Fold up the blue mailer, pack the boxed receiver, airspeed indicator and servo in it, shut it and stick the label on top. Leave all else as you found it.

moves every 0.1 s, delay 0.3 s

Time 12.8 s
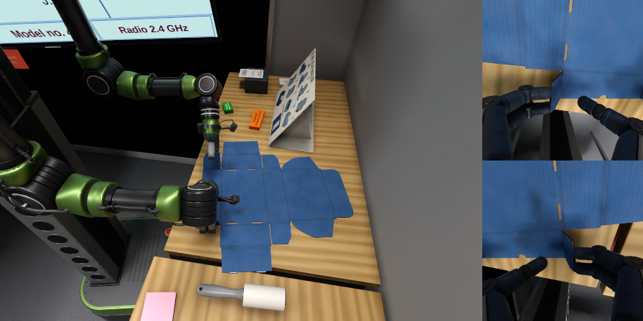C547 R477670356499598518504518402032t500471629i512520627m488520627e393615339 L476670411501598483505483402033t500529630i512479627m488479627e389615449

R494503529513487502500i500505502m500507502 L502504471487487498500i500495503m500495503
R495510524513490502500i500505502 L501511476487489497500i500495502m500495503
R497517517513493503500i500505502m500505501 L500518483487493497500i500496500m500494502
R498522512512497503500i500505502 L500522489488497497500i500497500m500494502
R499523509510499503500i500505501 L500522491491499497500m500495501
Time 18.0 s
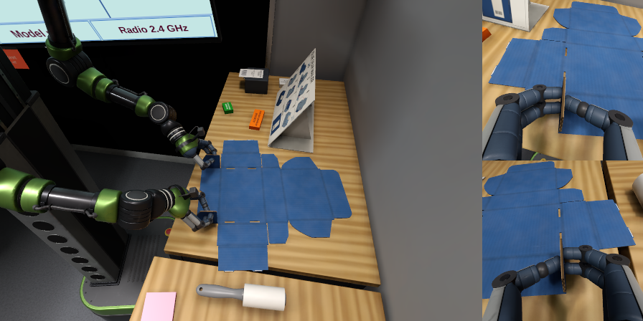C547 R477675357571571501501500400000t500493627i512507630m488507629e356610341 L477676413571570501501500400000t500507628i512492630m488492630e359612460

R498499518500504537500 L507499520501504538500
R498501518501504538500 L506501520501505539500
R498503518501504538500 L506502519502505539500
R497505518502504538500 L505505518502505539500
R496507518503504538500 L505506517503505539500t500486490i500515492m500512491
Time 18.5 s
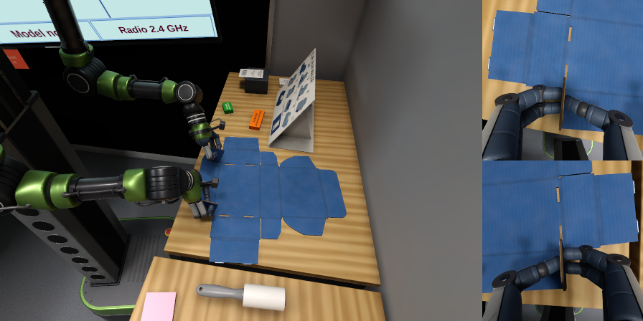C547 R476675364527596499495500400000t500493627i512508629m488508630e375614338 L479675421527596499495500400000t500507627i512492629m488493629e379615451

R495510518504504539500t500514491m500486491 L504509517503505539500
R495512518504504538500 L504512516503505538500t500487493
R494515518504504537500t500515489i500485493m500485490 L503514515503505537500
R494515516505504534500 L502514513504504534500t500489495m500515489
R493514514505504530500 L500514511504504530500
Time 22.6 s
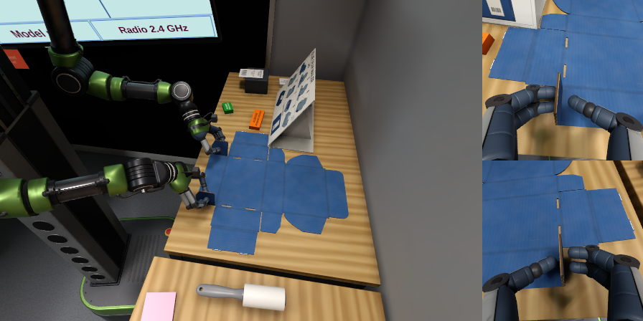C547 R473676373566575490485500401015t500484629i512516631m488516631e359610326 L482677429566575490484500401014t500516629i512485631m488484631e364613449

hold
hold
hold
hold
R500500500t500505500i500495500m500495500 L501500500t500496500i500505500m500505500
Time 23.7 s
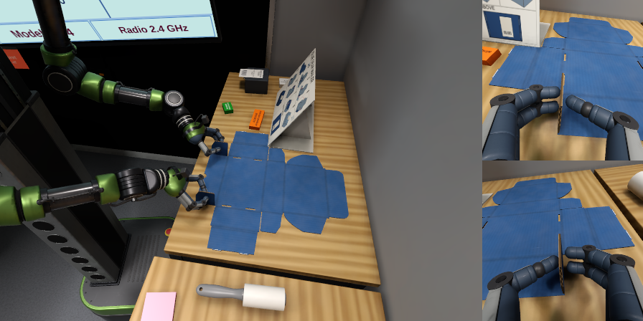C547 R474676373581557488485500401005t500489629i512511631m488511631e358609322 L482676429581557488485500401006t500512629i512489631m488489631e360612449

R498498500501500507500t500507494i500494495m500495496 L498498500501501507500t500494496i500505497m500505497
R492497501501500511500t500514488i500489492m500490492 L492497502502500511500t500487489i500509493m500510493
R485496502501500512500t500518485i500485490m500486491 L485497503502499512500t500482485i500513491m500514490
R476497504501500511500t500516487i500486492m500487492 L476497504502500511500
R471497505501500510500 L470497505501500510500t500484488i500514492
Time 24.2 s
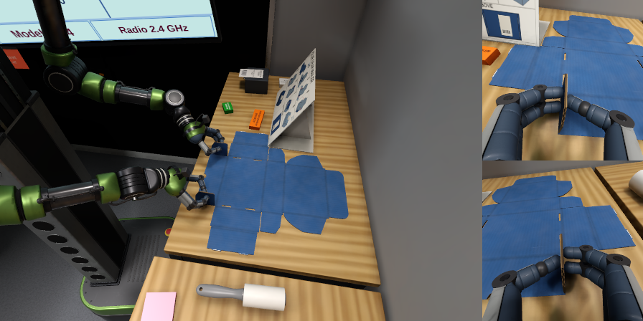C547 R473676373579560488485500401000t500492629i512508631m488508631e358609322 L482676429579560487484500401000t500510630i512493631m488492631e360613449

R468497506501500510500 L468498506501500510500m500513492
R470497506502500510500 L470498507501500510500
R477498506502500511500 L476498506502500512500
R485498505502500514500 L485498504502500514500
R495498503502499519500 L495498502502500519500
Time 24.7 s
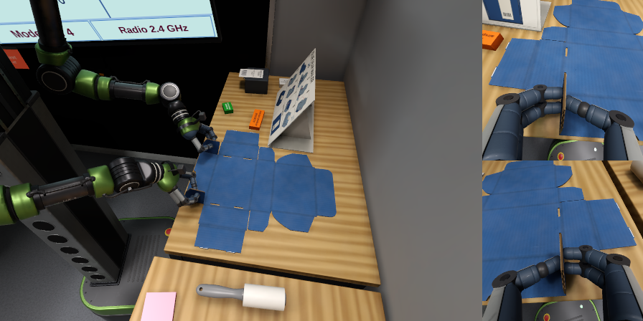C547 R463675375568572489485500401000t500493628i512508629m488507630e356606316 L472675431568572490485500401000t500508627i512493629m488494630e353610448

R503498502503499524500 L504498501503501523500
R510498501504499528500 L511499499504501528500
R515499500505499531500 L515500499504501532500
R519500499505499534500 L518501498504500535500
R521502498506499536500 L520502498505500536500
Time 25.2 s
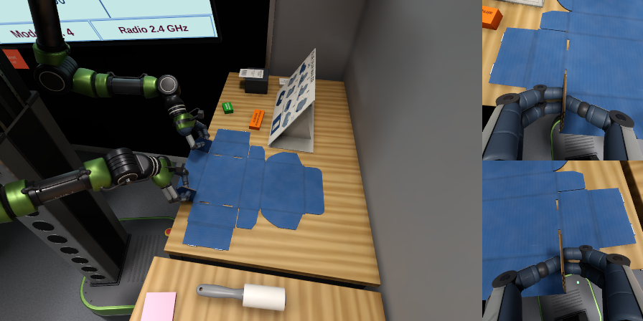C547 R459675376552585491484499401000t500493628i512508629m488507630e356607319 L467675432553585492485500401000t500508627i512493629m488494630e356611448

R521503497506500537500 L521504497505500537500
R521505496505500537500 L520506497505500537500
R519507497505500537500 L518508497505500537500
R517508497505500536500 L516509497504500536500
R514510498505500535500 L514511498504500535500
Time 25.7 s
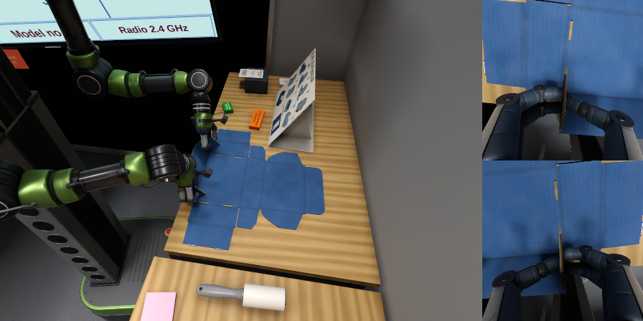C547 R465676376504600500485500401000t500493628i512508629m488507630e380615338 L474676432504600500485500401000t500508627i512493629m488494630e392615450

R512511498505500534500 L512511498503500533500
R509510498504500530500 L509511498503500530500
R507509499503500525500 L506509498502500525500
R503505499502500516500 L502506499502500516500
R501502500
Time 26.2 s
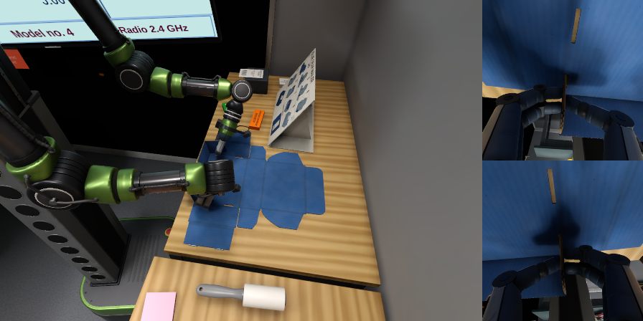C547 R471679375456590507485500401000t500493627i512508630m488507629e411613343 L479679431456590507485501401000t500508627i512493630m488494630e426606448

L498501499500500502500
Lt500485489m500514491
hold
hold
R498500500500500497500t500508495i500493496m500493496 L498500500498500497500t500492495i500507496m500507495
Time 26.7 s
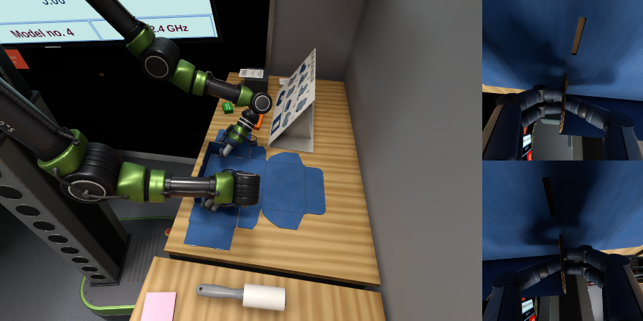C547 R472681375440580509485499401000t500493627i512508629m488507630e420610343 L480681431440580510485501401000t500508627i512493629m488494630e438598447

R497498500500500493500t500499500i500499500m500499500 L497499500498500493500t500499500i500501500m500501500
R495496501499500488500t500498500i500501500m500501500 L495497500497500488500t500502500i500499500m500499500
R493494501498500483500t500498500i500503500m500503500 L493495501497500483500t500503500i500497500m500497500
R491493501497500478500t500497500i500504500m500504500 L490493501497500478500t500503500i500496500m500496500
R493492500497500476500t500492500i500509500m500509500 L492493502496500475500t500508500i500491500m500490500
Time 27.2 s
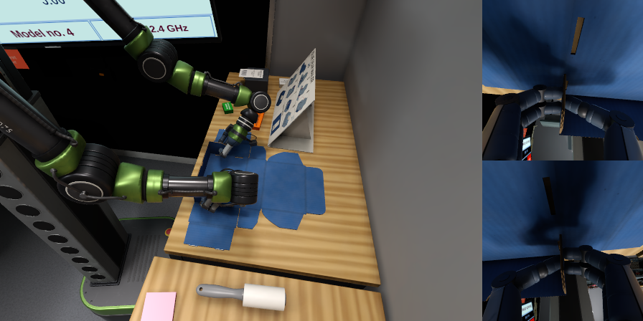C547 R472681374443582508485500401000t500491628i512508630m488507630e418611343 L480681431444582509485500401000t500509628i512493630m488493630e436600447

R508496493498500479500t500483501i500516501m500516501 L508496502497500479500t500517501i500484500m500483500
R523501484499500483500t500483501i500516501m500516501 L526501506497500483500t500516501i500484501m500483500
R528505466500501485500 L536504521496500486500
R522505451502501485500m500506500 L534505539494499485500
R508503439503501483500 L524503555492499484500i500497500
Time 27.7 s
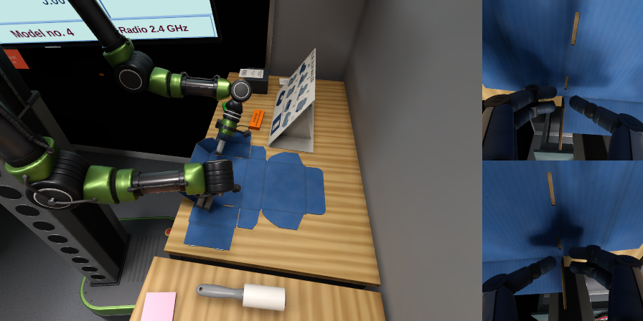C547 R472679373471596505485500401029t500476629i512522631m488522631e402615342 L481679431471596504485500401029t500524629i512478630m488478630e416610449

R495501435504501482500 L513500563492499484500
R488503440503501483500 L504502561492499485500
R486508448503501486500 L501507553494499488500
R489515464501500491500 L499515537496500492500
R492519479 L498519522498500496500
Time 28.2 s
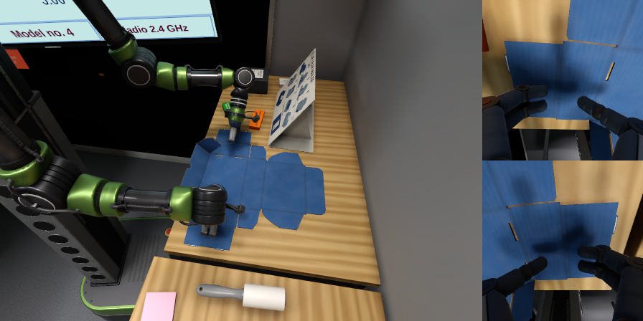C547 R478681353491599509484507401040t500471629i512528631m488528631e396615339 L493681448489599495485493401040t500529629i512472631m488472630e417609454

R496516491 L498516510
hold
R497503499500500500500
Lm500500501
Li500499501
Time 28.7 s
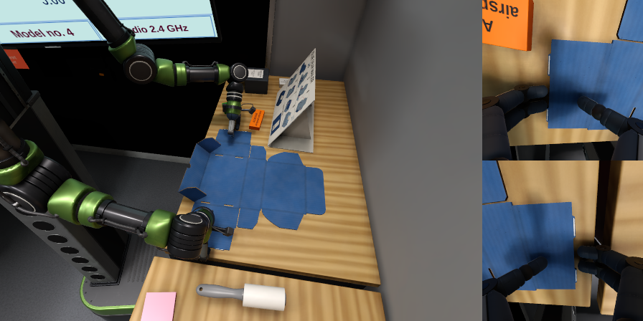C547 R474686341501599510485510402040t500471629i512528630m488528631e389616340 L493686461498599489485489402039t500529629i512473630m488472630e416609460

hold
R500500502 L499500496
R500499506 L498500491
R501499509 L497500488i500499501
R501499510 L497500488
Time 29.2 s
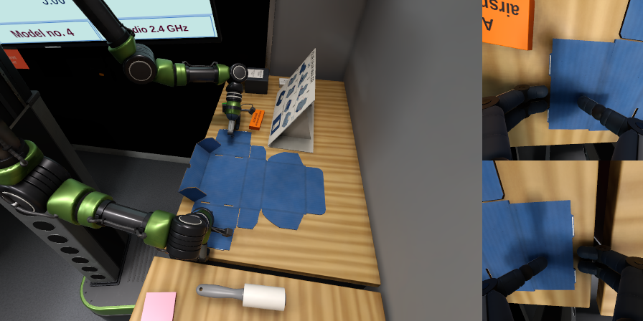C547 R474686341501599510485510402040t500471629i512528630m488528630e389616340 L492686461498599490485490402039t500529629i512472630m488472630e416609460

R500499508m500501500 L497500490
R500499506i500499500m500499500 L498500492
R500498504i500497500 L498500494i500503500
R500498502i500495499m500495499 L498499496i500505499m500506499
R500496502i500494499m500494499 L498497496i500507499m500507499
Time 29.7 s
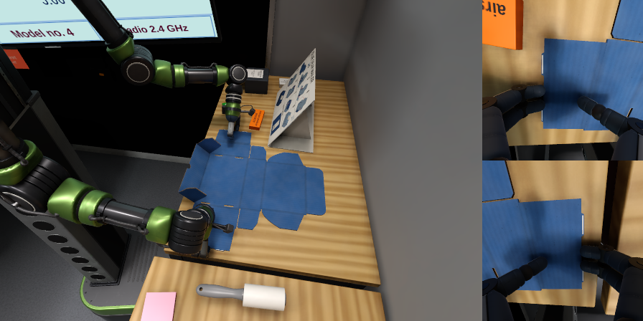C547 R474686344501600510485510402044t500471629i512532631m488532631e388616340 L492686458498600490485490402044t500529629i512467632m488467631e415610459

R499494502i500493498m500493498 L498494496i500508499m500508499
R499489503i500492498m500492498 L498490495i500508498m500509498
R499484504i500491498m500491498 L497485494i500509498m500510498
R500480507i500490497m500490497 L497481492i500510497m500511497
R500478510i500489497m500489497 L496479489i500511497
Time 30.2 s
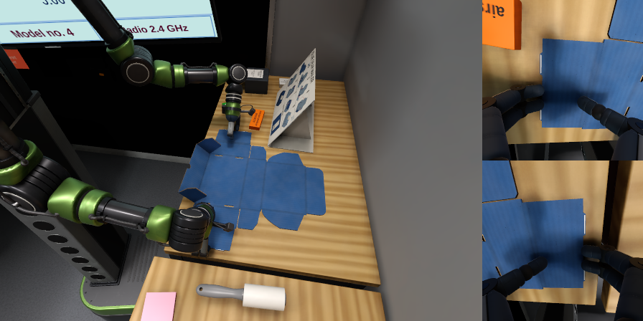C547 R474684344501600510485510402045t500471629i512533632m488533632e388616340 L492684457498600490485490402044t500529629i512467632m488467632e414610458

R501478513i500488497m500488497 L496479486i500512496m500512496
R501480516i500488497m500488497 L496480482i500512496m500513496
R502482519i500487496m500488496 L495483479i500513496m500513496
R502486522m500488497 L495486477
R502489517i500489498 L496490482m500511497
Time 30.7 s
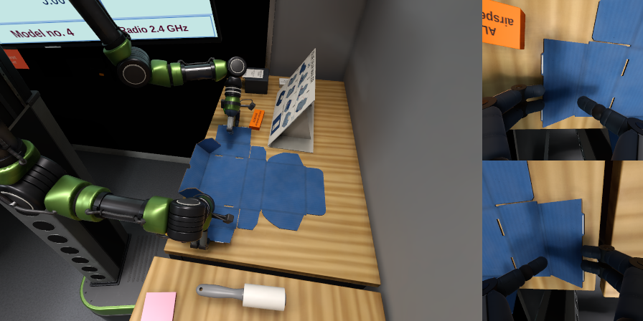C547 R475677346501600509485510402044t500471629i512532631m488532631e387615340 L492677455499600491485491402043t500529629i512469631m488468631e412611457

R500491505 L497492493m500507499
R498500488503500500500i500497501m500497501 L500501510497500501500i500503501m500503501
R495512472505500499500i500502502m500502502 L502513527495500501500i500498502m500498502
R494526468507500498500i500507502m500507502 L503526532493500501500i500493503m500493503
R495537476509500498500i500508502m500508502 L501536524491500501500i500492502m500492502
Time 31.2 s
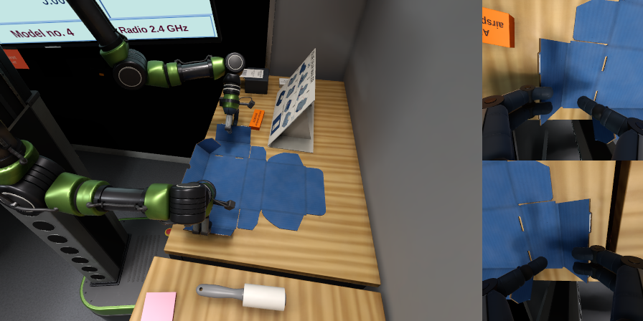C547 R476671350501599510485510402032t500471629i512519628m488520628e387616340 L491671450498599490485490402031t500529629i512480628m488481627e410612456

R497535487507500499500 L500534513493500500500
R499523495 L500523505495500500500
R499510498
hold
hold
